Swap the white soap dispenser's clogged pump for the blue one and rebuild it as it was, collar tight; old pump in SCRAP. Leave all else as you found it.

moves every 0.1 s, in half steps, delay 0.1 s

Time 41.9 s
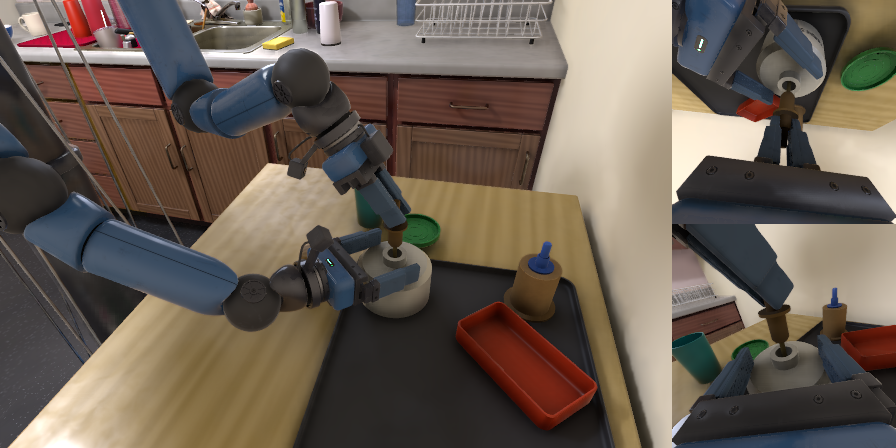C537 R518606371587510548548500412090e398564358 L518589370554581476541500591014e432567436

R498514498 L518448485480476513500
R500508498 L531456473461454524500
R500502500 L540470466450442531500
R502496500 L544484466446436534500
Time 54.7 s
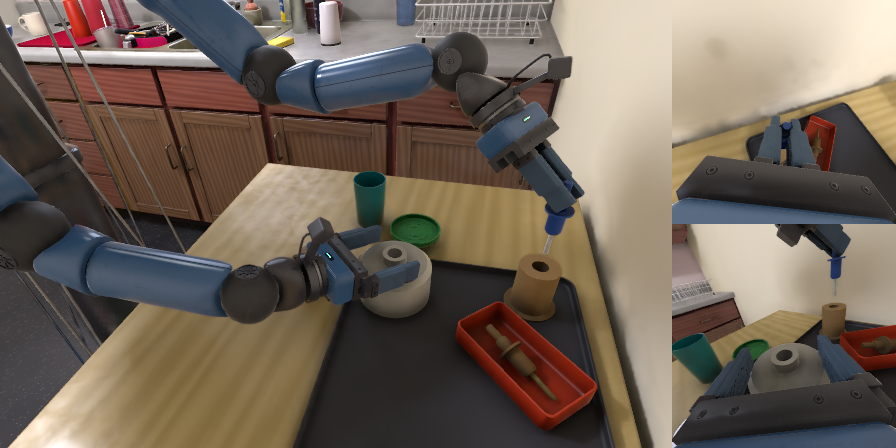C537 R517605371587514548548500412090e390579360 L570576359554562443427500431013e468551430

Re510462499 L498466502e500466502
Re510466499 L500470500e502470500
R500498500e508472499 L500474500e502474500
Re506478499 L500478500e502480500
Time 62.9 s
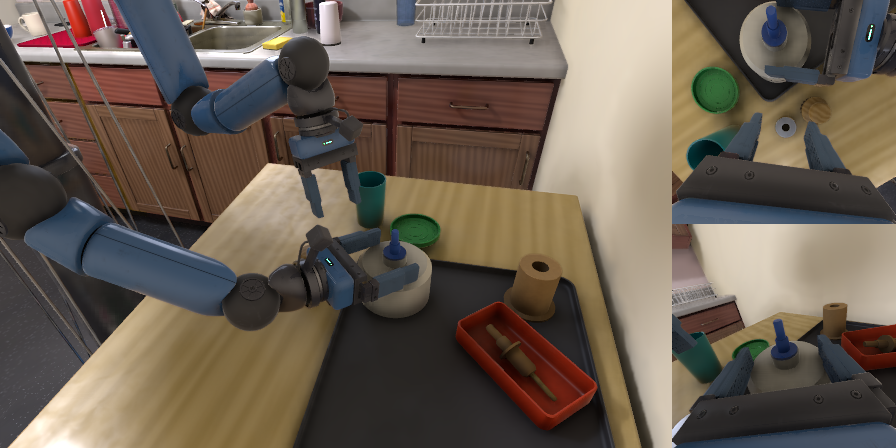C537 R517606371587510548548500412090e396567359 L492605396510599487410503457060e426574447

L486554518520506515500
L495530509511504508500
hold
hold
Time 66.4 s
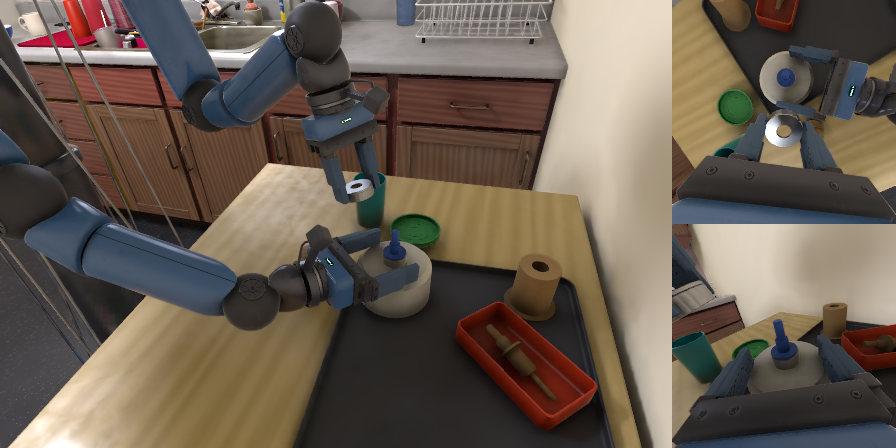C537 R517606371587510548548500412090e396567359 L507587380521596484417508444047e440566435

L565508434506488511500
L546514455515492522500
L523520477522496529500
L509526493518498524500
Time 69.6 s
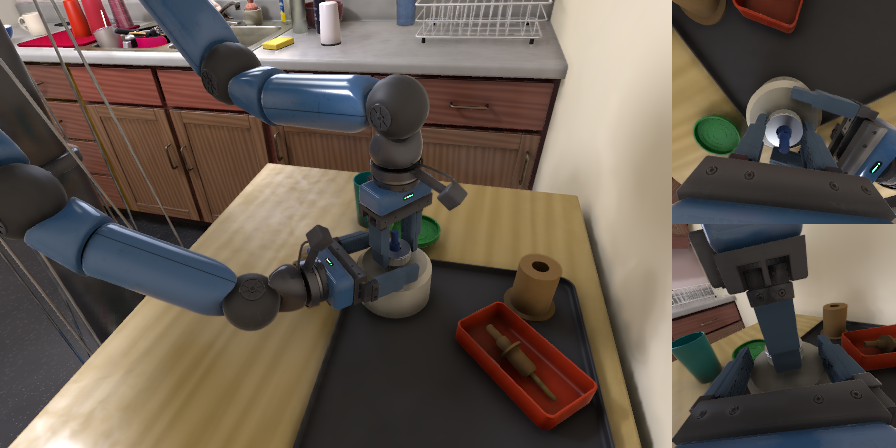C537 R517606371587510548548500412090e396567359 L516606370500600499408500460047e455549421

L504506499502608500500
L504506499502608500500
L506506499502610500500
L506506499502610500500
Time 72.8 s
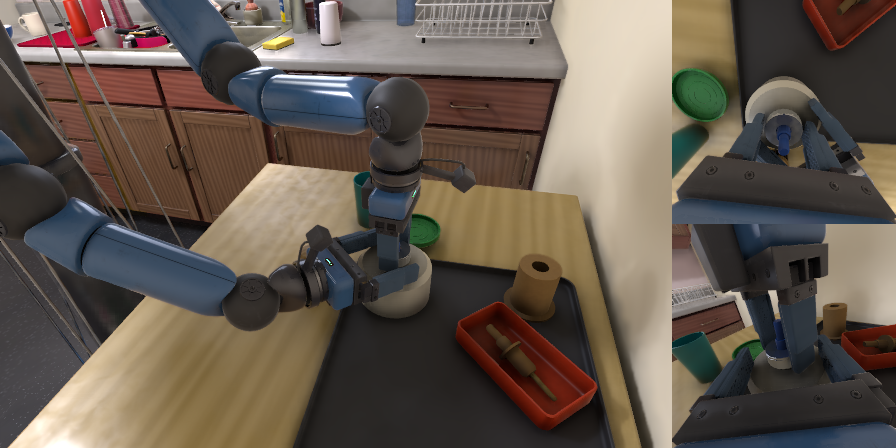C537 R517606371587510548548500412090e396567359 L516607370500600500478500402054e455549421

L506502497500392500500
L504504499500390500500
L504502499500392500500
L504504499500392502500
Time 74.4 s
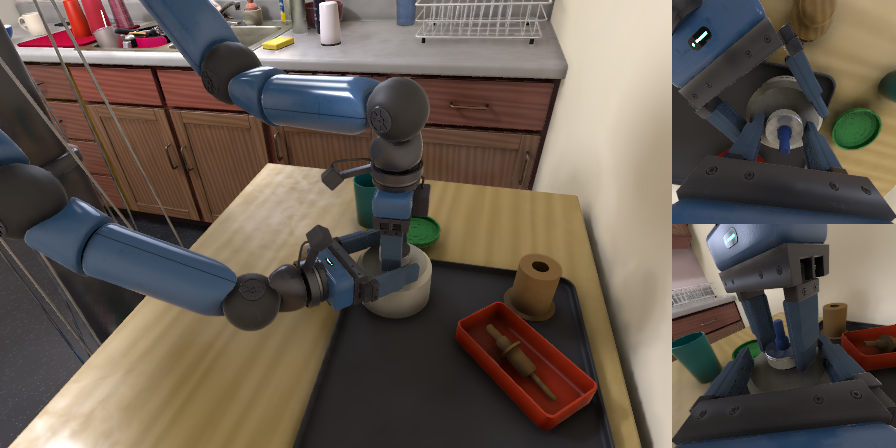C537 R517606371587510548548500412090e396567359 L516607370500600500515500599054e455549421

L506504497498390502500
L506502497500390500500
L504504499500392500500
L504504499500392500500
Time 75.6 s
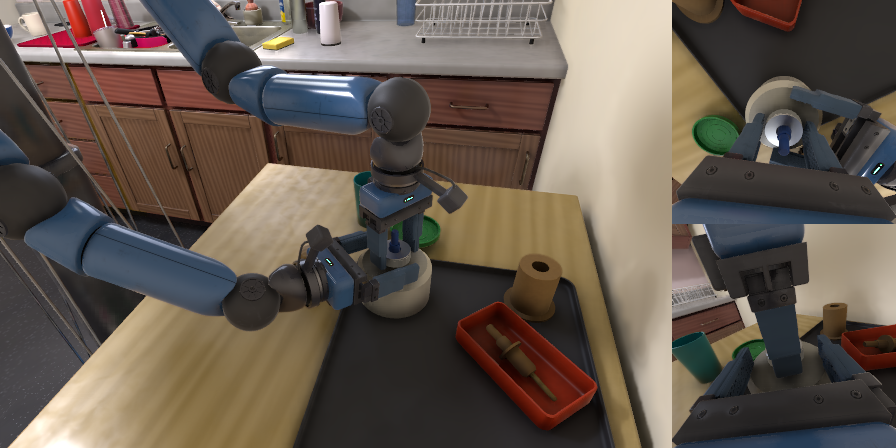C537 R517606371587510548548500412090e396567359 L516607370500600500419500442054e455549421

L506504499500500500492
L504504499
hold
hold
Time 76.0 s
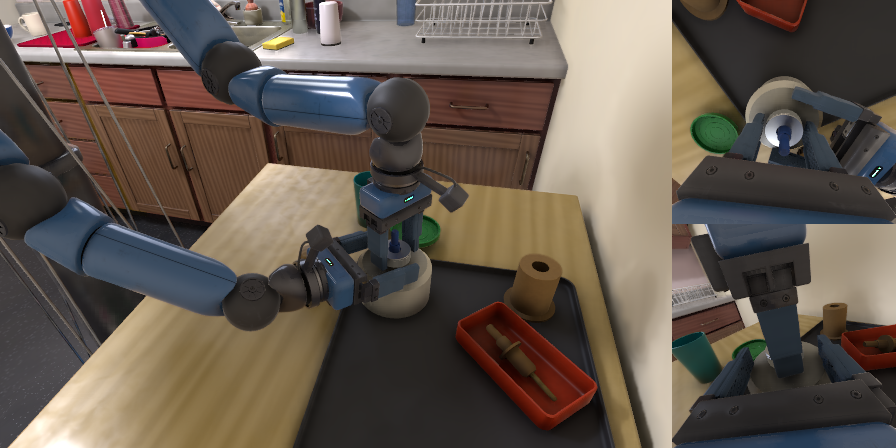C537 R517606371587510548548500412090e396567359 L516607370500600500420500440049e455549421

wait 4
L504504497
hold
hold
L504504497500546502500
L504504497500592502500
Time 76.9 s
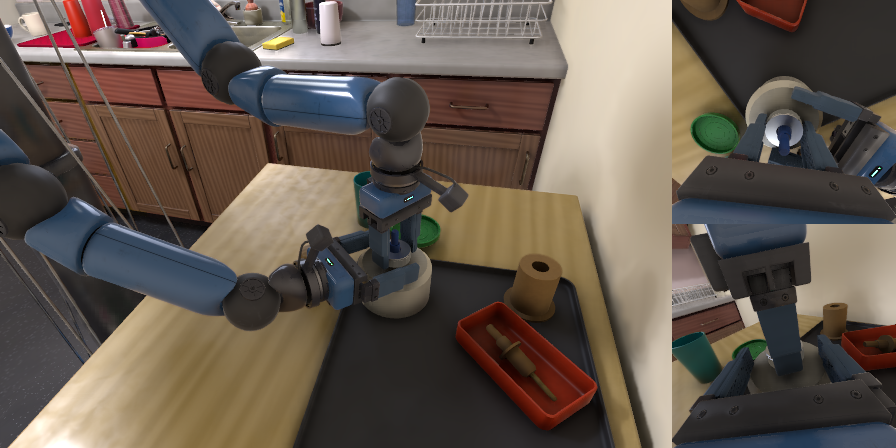C537 R517606371587510548548500412090e396567359 L516607371500600500412500452048e455549421

L504504497500608500500
L504504497500608500500
L504504497500608502500
L504504497500608502500
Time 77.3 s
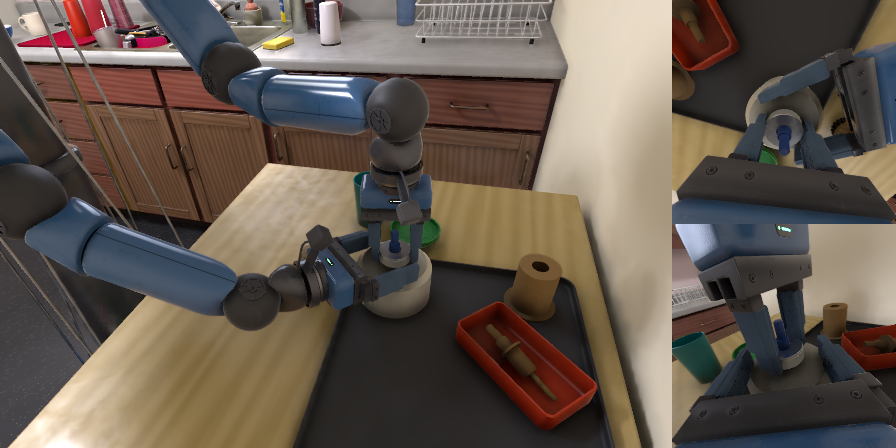C537 R518606371587510548548500412090e396567359 L516607371500600500402500522048e455549421

L504504497500610502500
L504504497500610502500
L504504497500608500500
L504504497502608500500
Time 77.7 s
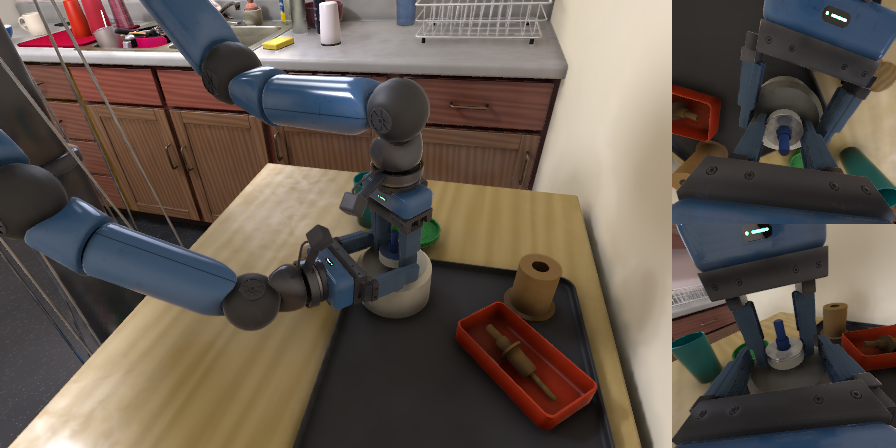C537 R517606371587510548548500412090e396567359 L516607370500600500460500592048e455549421

L504504497502610502500
L504504497500610502500
L504504497500608500500
L504504497500608500500
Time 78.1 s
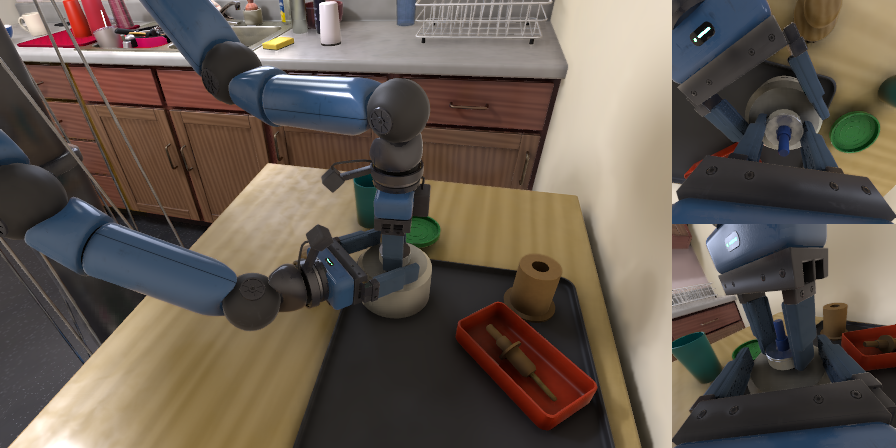C537 R517606371587510548548500412090e396567359 L516608371500600500541500591048e455549421

L504504497500608502500
L504504497502608502500
L504504497502608500500
L504504497500610500500
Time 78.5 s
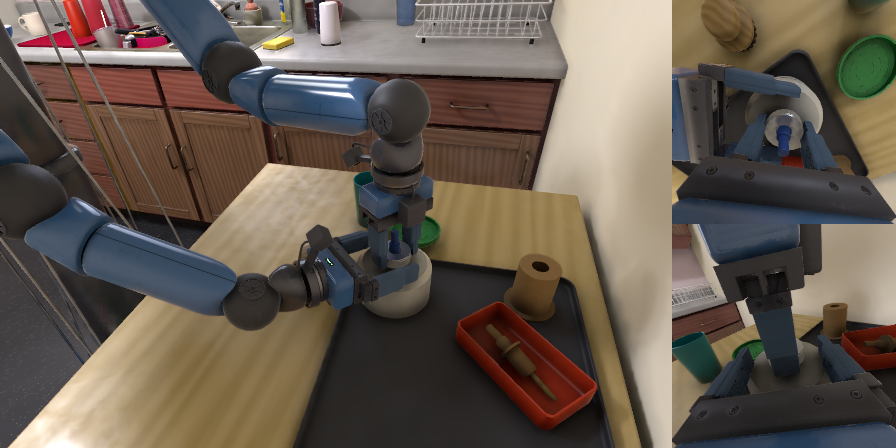C537 R517606371587510548548500412090e396567359 L516608371500600500595500532048e455549421

L504504497500610500500
L504504497500608500500
L504504497500608500500
L504504497500608500500
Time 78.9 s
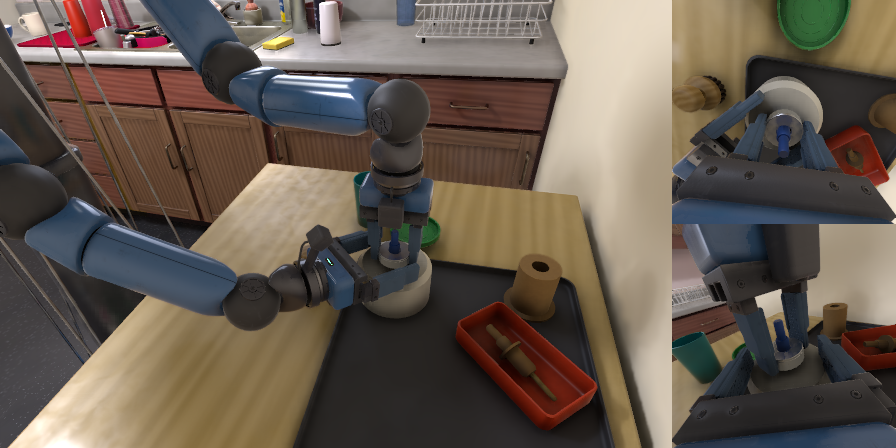C537 R517606371587510548548500412090e396567359 L516608371500600500587500451048e455549421

L504504497500608500500
L504504497500608500500
L504504497500608500500
L504504497500610500500
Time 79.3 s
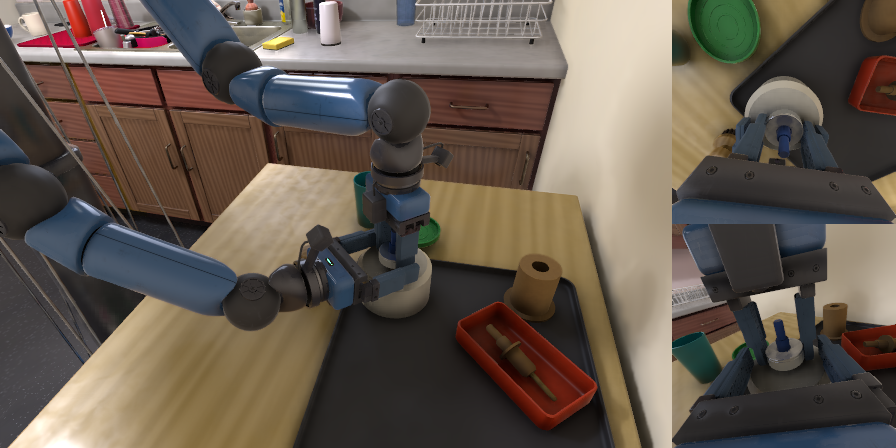C537 R517606371587510548548500412090e396567359 L516608370500600500524500403048e455549421

L504504497500610500500
L506504497500602500500
L506504497500564500497
L506504497500524500500
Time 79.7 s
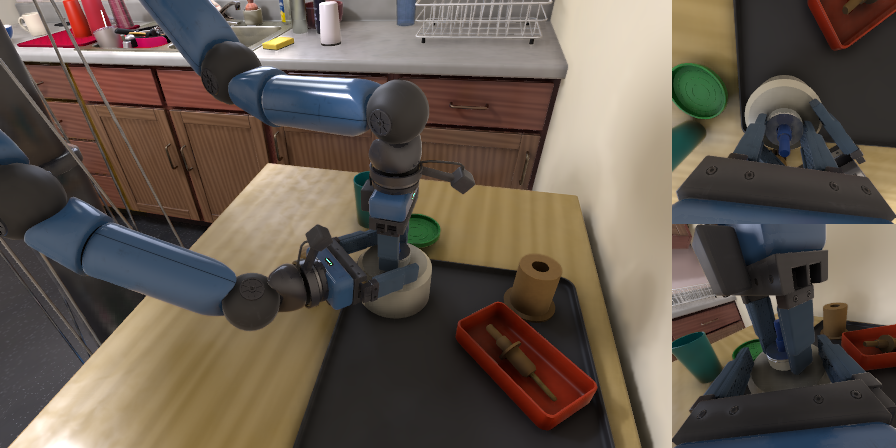C537 R517606372587510548548500412090e396567359 L516608371500600500458500409048e455549421

hold
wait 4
L506504497500500500506
hold
hold
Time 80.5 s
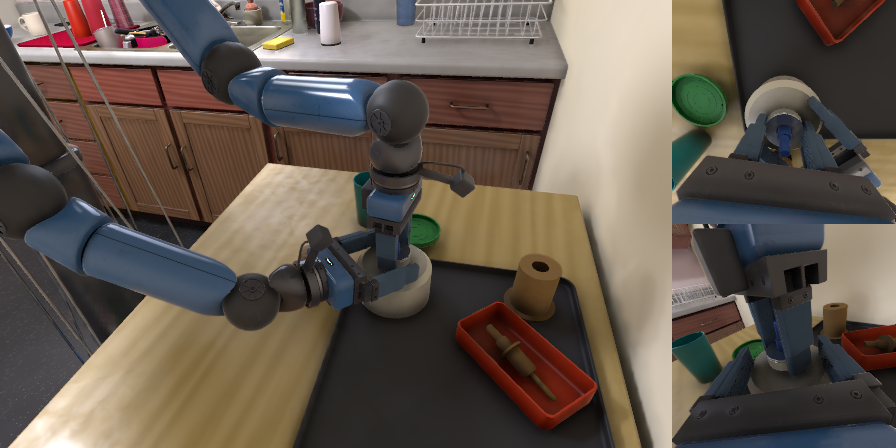C537 R517606371587510548548500412090e396567359 L516608371500600500456500410052e455549421

hold
L504502497500476500500
L504502499500432500500
L504504499500404502500
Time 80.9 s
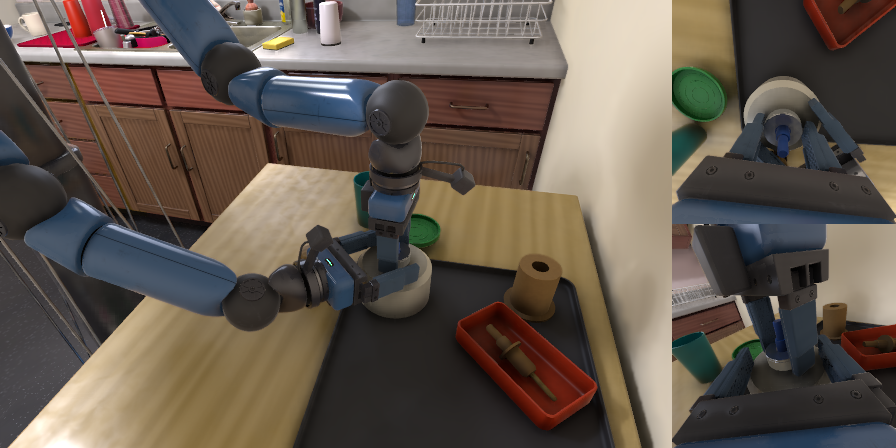C537 R517606371587510548548500412090e396567359 L516608370500600500479500402053e455550421

L506504499500394502500
L506504499500416500500
L504504499500462500500
L504504497
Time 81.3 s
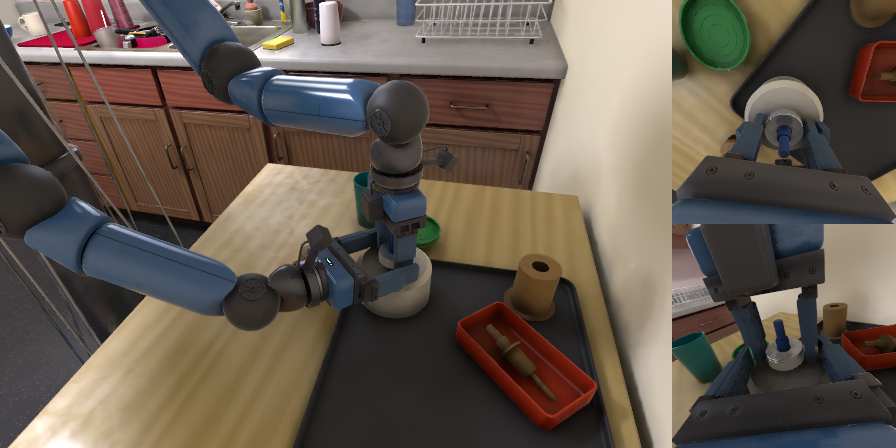C537 R517606371587510548548500412090e396567359 L516608371500600500535500406053e455550421

hold
L506502497500500500492
hold
hold
hold
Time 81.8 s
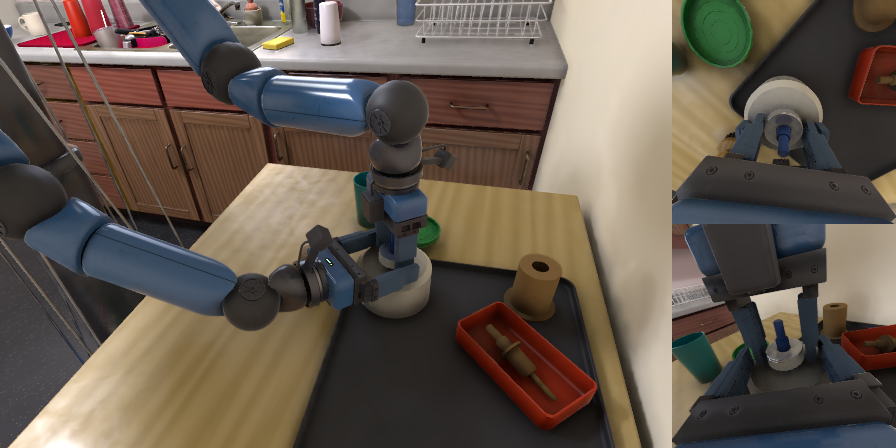C537 R517606371587510548548500412090e396567359 L516608370500600500535500406047e455549421

hold
hold
L504504499500546502500
L504504499500584502500
L506504497500560500500
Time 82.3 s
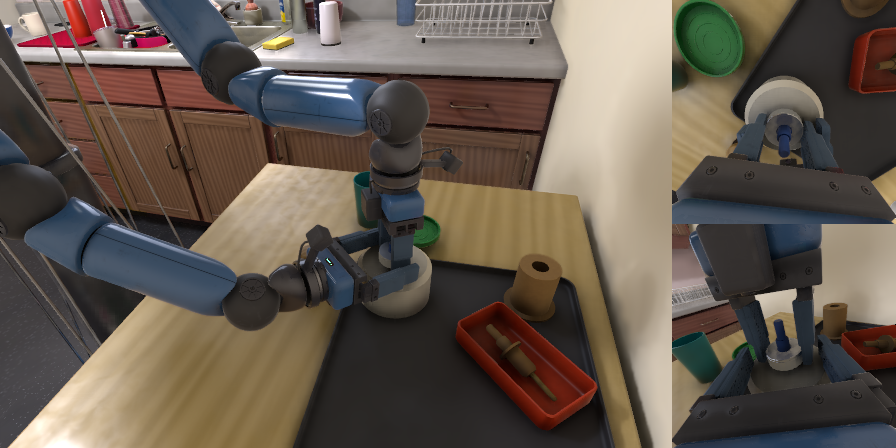C537 R517606371587510548548500412090e396567359 L516608370500600500505500400048e455549421

L506504497500522500500
L504504497500506500497
hold
hold
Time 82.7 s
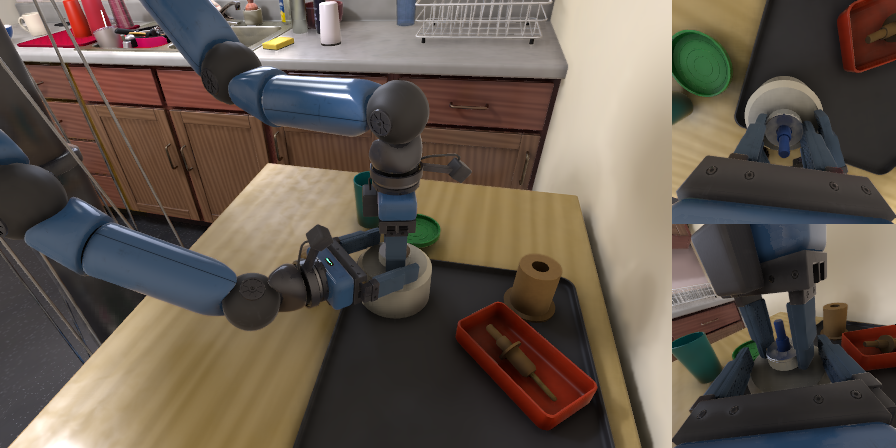C537 R517606371587510548548500412090e396567359 L516608370500600500495500400047e455549421

hold
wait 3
L504504497500546500500
L504504497500584500500
L506504497500562502500
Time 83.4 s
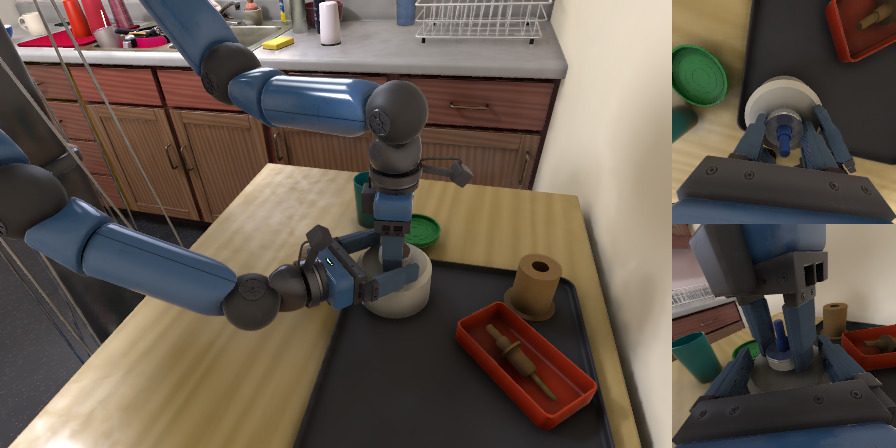C537 R517606371587510548548500412090e396567359 L516608371500600500465500406048e455550421

L508504497500524502500
hold
hold
L506504497500502500490
L506504497500502500490
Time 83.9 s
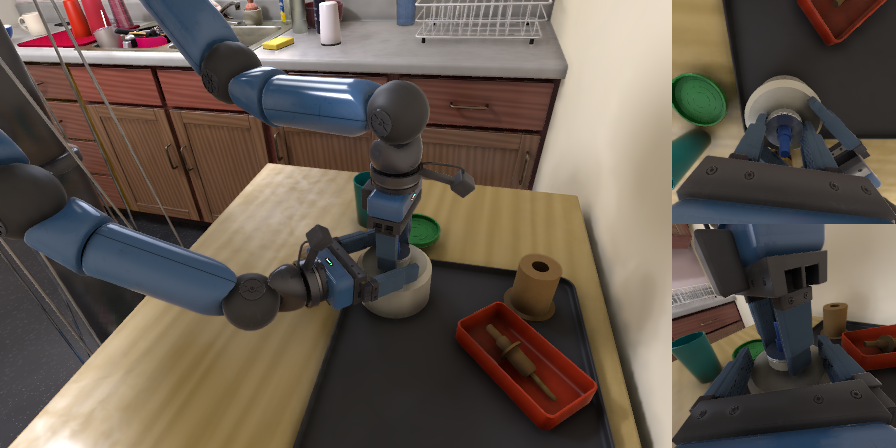C537 R517606371587510548548500412090e396567359 L516608371500600500456500410047e455549421

L506504497500502500490
hold
hold
L506504497500510500500
L506504497500516500500
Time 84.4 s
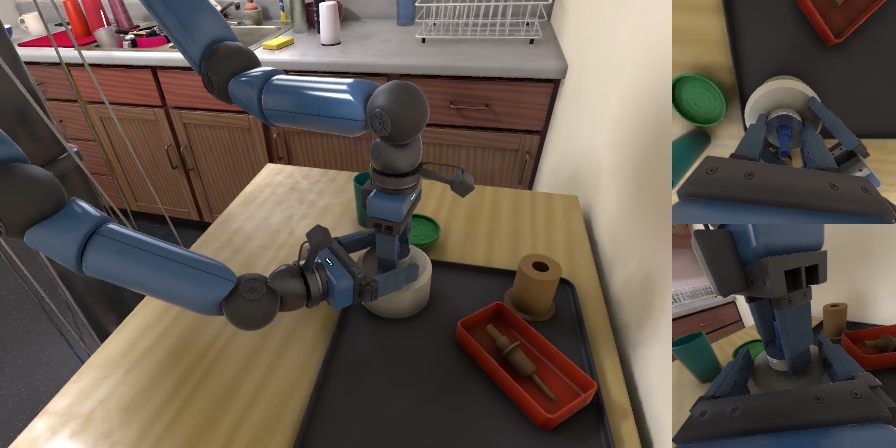C537 R517606371587510548548500412090e396567359 L516608371500600500456500410047e455549421

L506504497500514500500
L506504497500510500500
hold
hold
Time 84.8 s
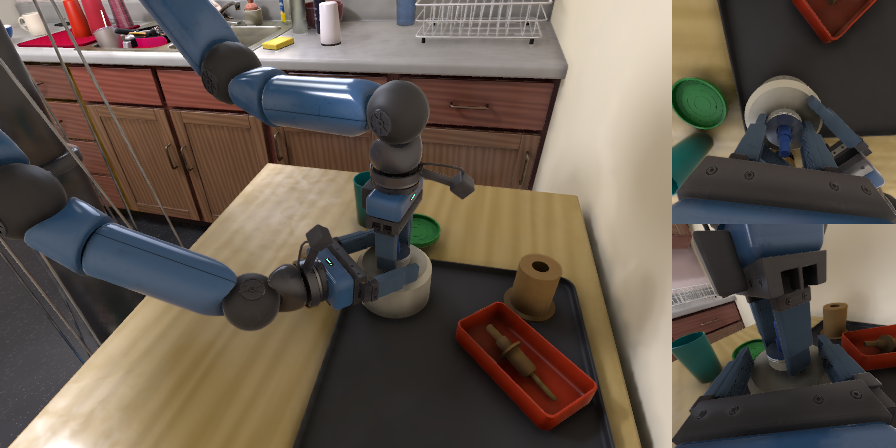C537 R517606371587510548548500412090e396567359 L516608371500600500452500412047e455549421

L506504497500508500510
L506504497500508500507
hold
hold
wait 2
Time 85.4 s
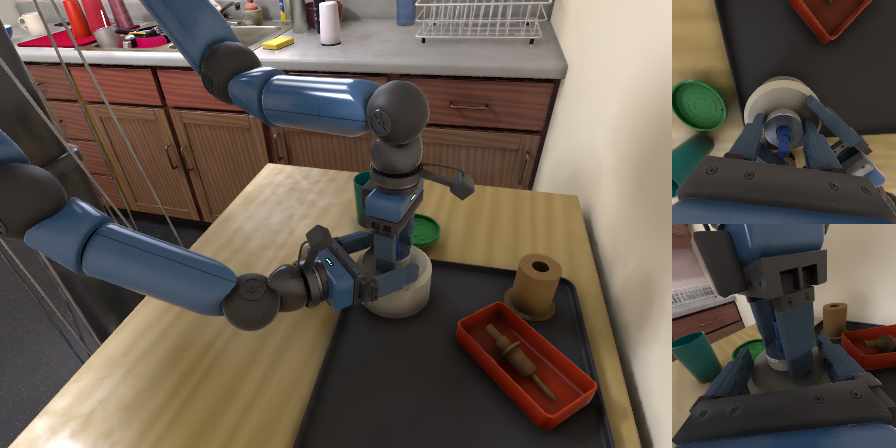C537 R517606371587510548548500412090e396567359 L516608370500600500450500413054e455549421

hold
hold
hold
L504476497
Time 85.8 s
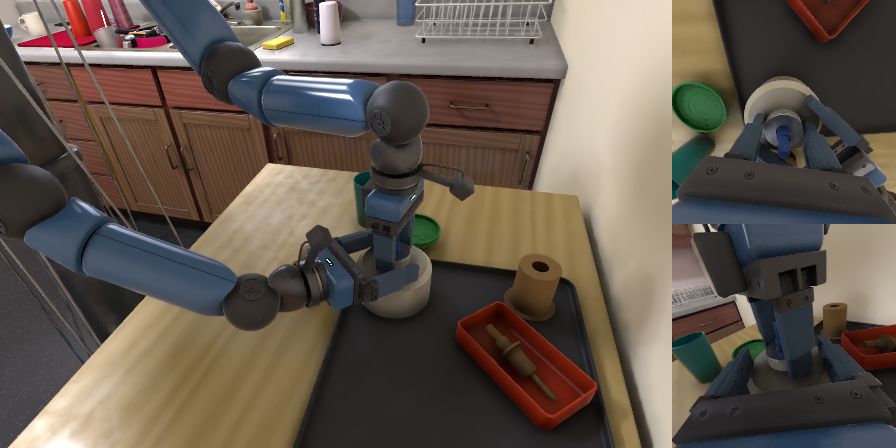C537 R517606371587510548548500412090e396567359 L516608370500600500449500414054e455549421

L506450497
L512436496500496500500
L518436499500488502500
L543450506500466502500
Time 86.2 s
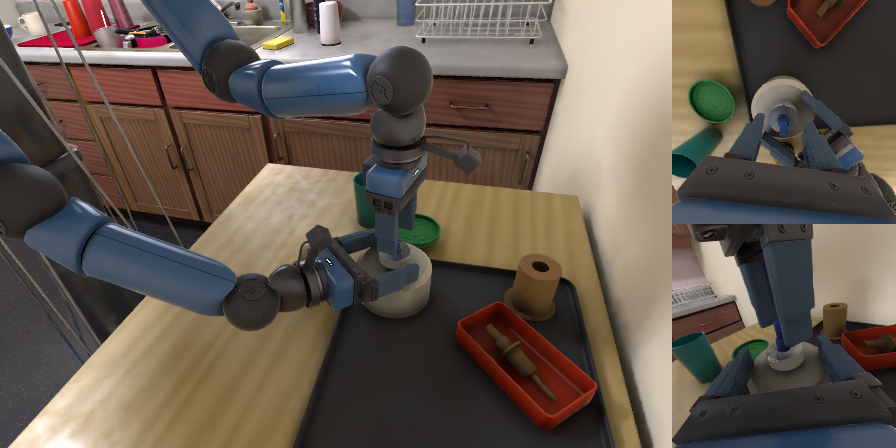C537 R517606371587510548548500412090e396567359 L517595370500600500453500412054e457547420

L565470517500442500500
L557506542500426500500
L534540570500418502500
L518560584500416502500
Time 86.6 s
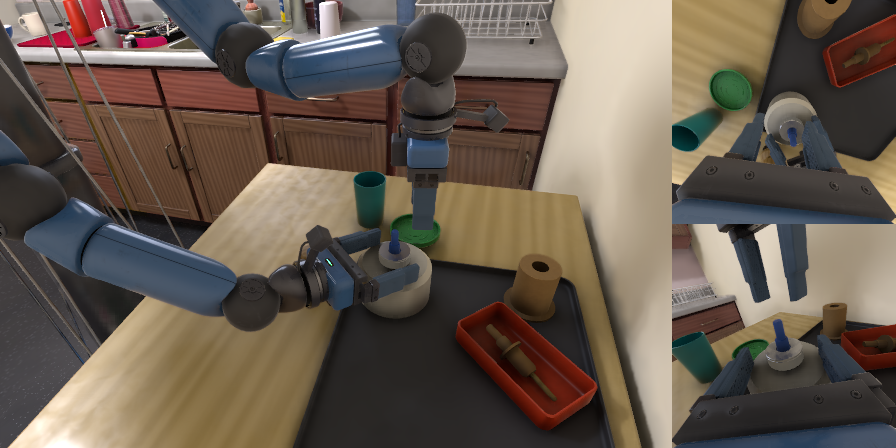C537 R518606371587510548548500412090e396567359 L527594380500600500504500400054e462545424

L512564587500416500500
L510566587500416500500
L510564581502420500500
L509552565502438500500
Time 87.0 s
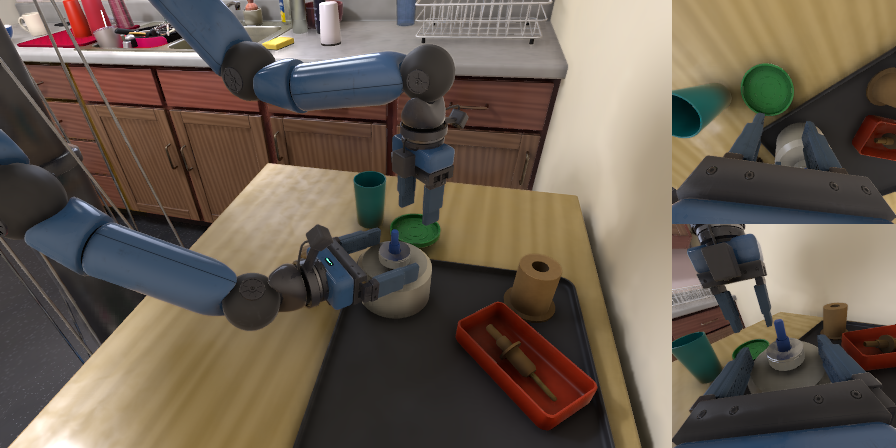C537 R517606372587510548548500413090e396567359 L529608399500600500563500422054e459554435

L506536546500456500500
L505520523500476500500
hold
hold
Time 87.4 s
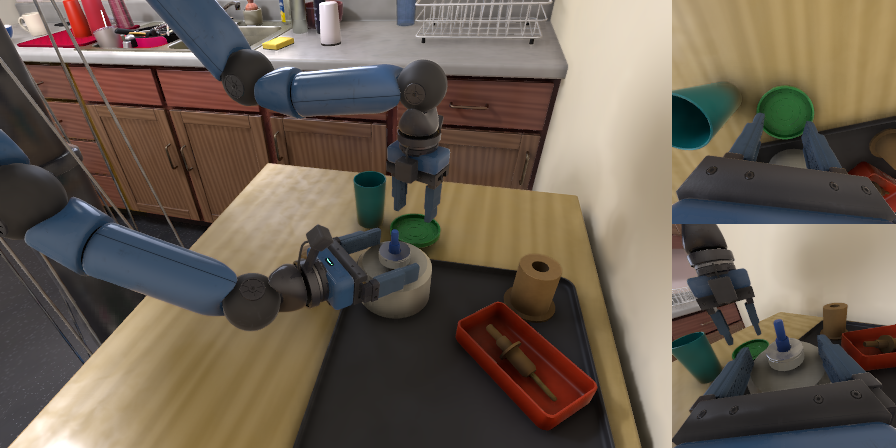C537 R517606371587510548548500412090e396567359 L529612406500600500578500437054e457557439

hold
L506520497500500502500
L506536497
L506538499
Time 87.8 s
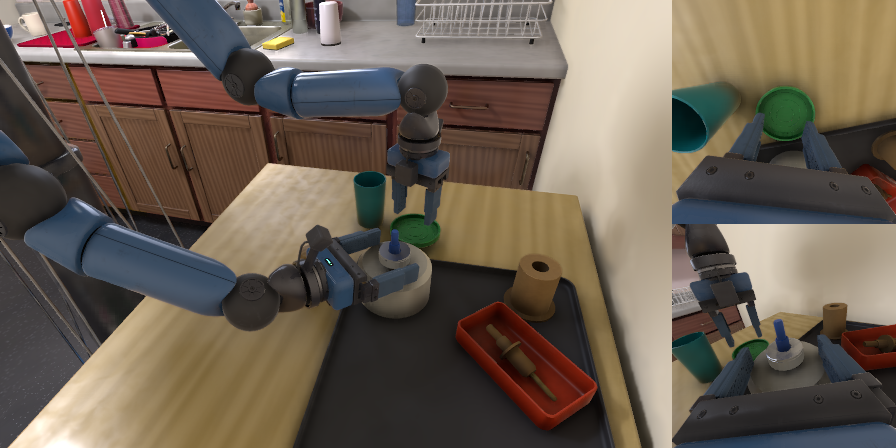C537 R517606371587510548548500412090e396567359 L529616405500600500577500437054e458556439

L506536499
L504530497
L504524497
L504516497
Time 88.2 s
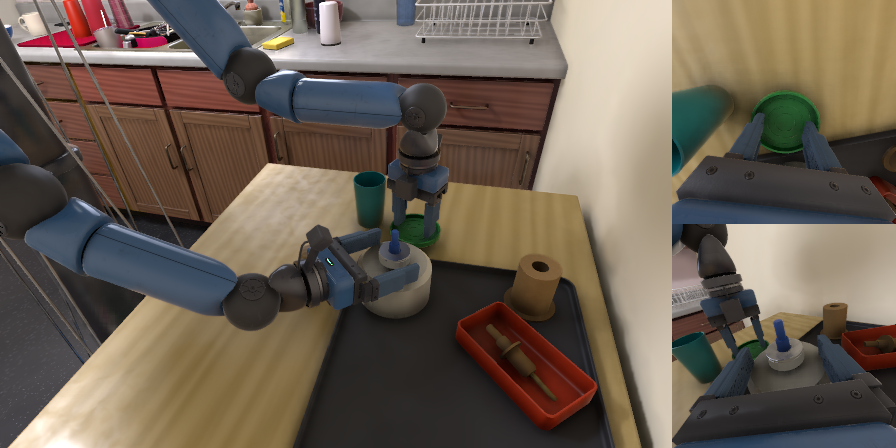C537 R517606371587510548548500412090e396567359 L529622405500600500577500437054e458556438

L506510499500500500515
hold
hold
hold
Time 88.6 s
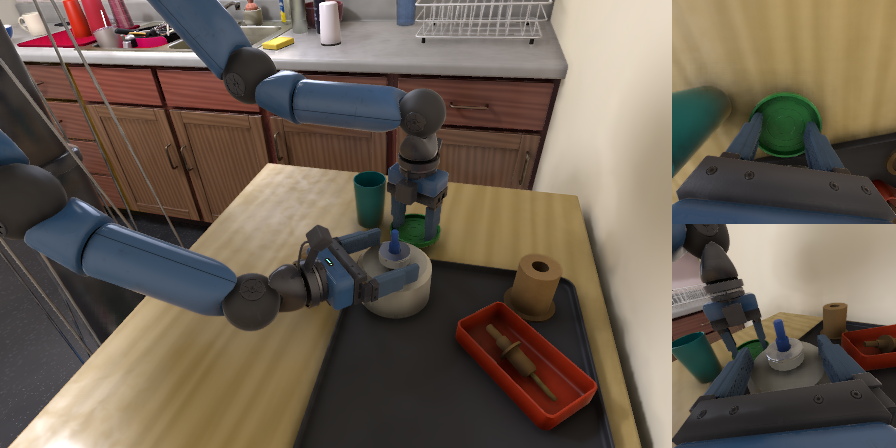C537 R517606371587510548548500412090e396567359 L530623405500600500577500437065e458556438

hold
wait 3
L504478497
L504448497500498498500
L507424495497490490500
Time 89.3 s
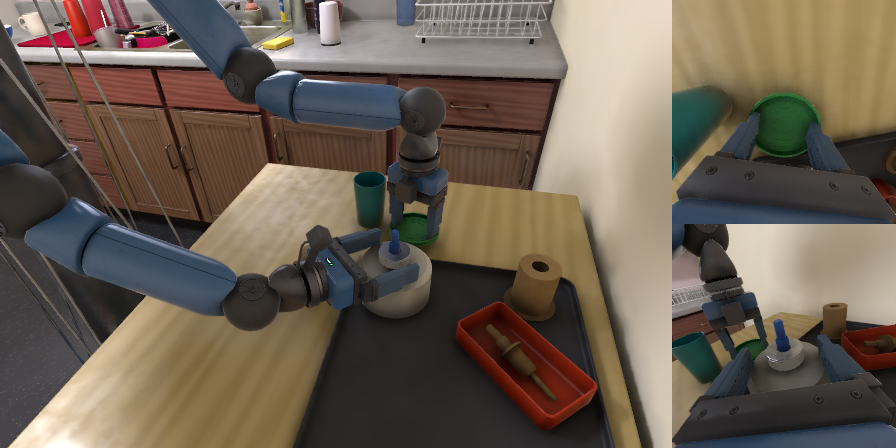C537 R518606371587510548548500412090e396567359 L530619405500600500578500437066e457557439

L507408493492482485500
L507398491487478482500
L506398483485474480500
L499406462484468484500
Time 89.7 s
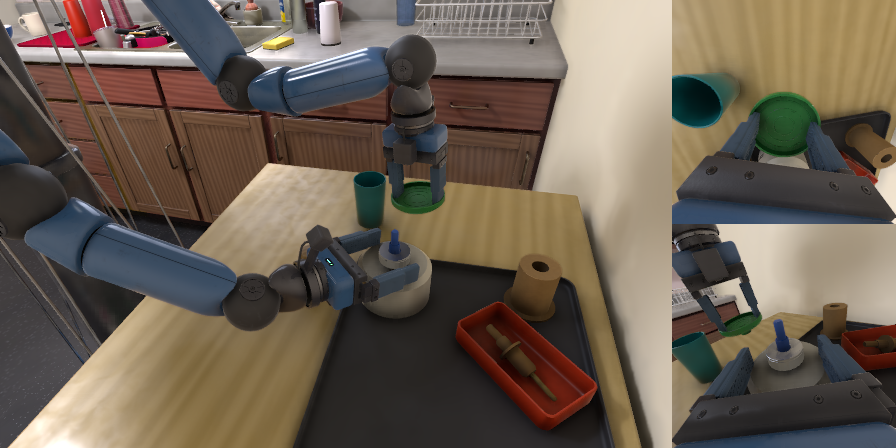C537 R517606371587510548548500413090e396567359 L530598404514599493585485449066e453560440

L487422439482460490500
L478450416482456499500
L470476399482456505500
L465494396488456512500
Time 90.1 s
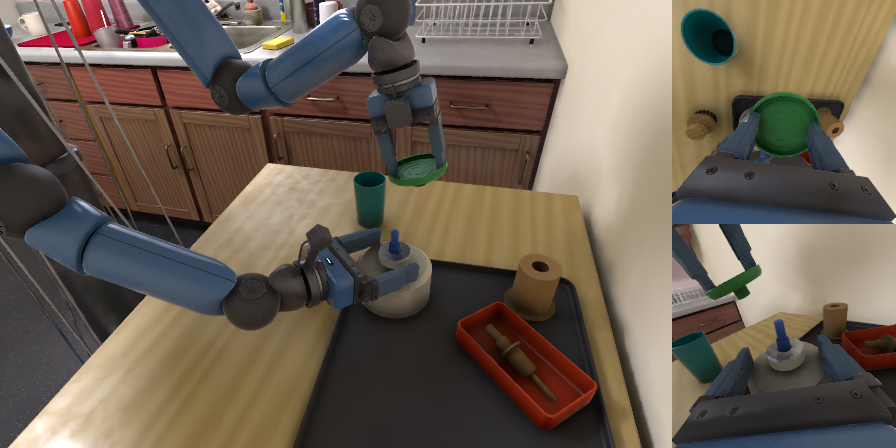C537 R517606371587510548548500412090e396567359 L526582389523596486595475480066e451559434

L466506402493458519500
L473514427506468527500
L480520456519478532500
L489526481518488526500
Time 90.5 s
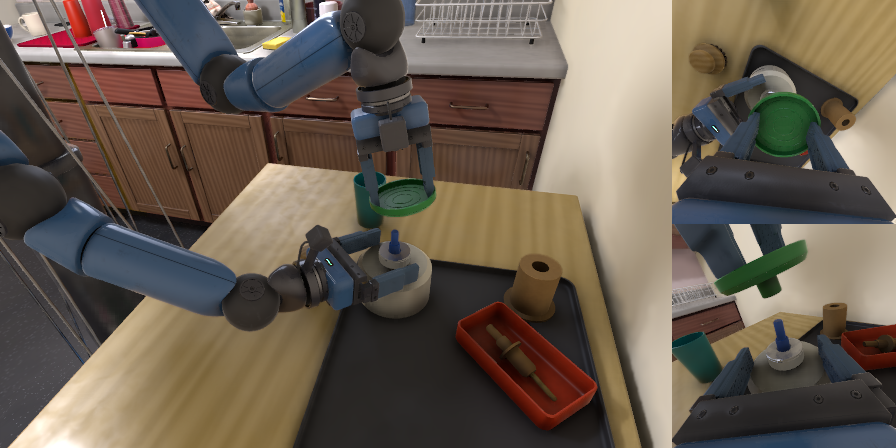C537 R517606371587510548548500412090e396567359 L518583371511599492599490507066e455550422

L497528496512496516500
L502520502505500509500
hold
L506502499
